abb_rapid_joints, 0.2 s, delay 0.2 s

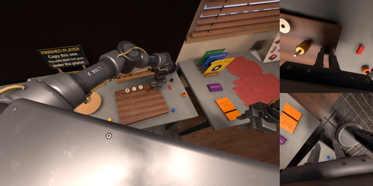R joints 107 72 -118 132 -78 -4 68, 348 -430 252, 0 0 -100, -99 17 0, 39. L joints 76 -12 -120 46 -62 8 2, 560 -5 68, 0 0 -100, 48 -88 0, 15. Torso joints 874. Base. Camera 114 16 752, 47 12 -87, 25 -97 0
T_ROB_R: MoveAbsJ [107.4,72.2,-118.0,132.5,-77.9,-3.6,68.3], vmax, fine, tool0;
T_ROB_R: g_MoveTo 38.8;
T_ROB_L: MoveAbsJ [76.3,-12.4,-119.6,46.0,-61.6,8.0,2.5], vmax, fine, tool0;
T_ROB_L: g_MoveTo 14.9;
Set_torso [874.0];
Set_base [0.0,0.0,0.0];

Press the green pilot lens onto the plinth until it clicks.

T_ROB_R: MoveAbsJ [107.4,72.2,-118.0,132.4,-77.9,-3.6,68.2], vmax, fine, tool0;
T_ROB_L: MoveAbsJ [75.7,-13.0,-120.3,44.3,-61.2,8.6,1.4], vmax, fine, tool0;
T_ROB_L: g_MoveTo 0.3;
